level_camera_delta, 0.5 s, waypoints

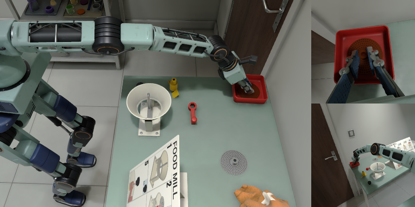R 351 855 679, 59 81 6, 9 1 -100, 21. Camera 888, -2 82 58, 100 2 0

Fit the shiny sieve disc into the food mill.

R500500500500500500519
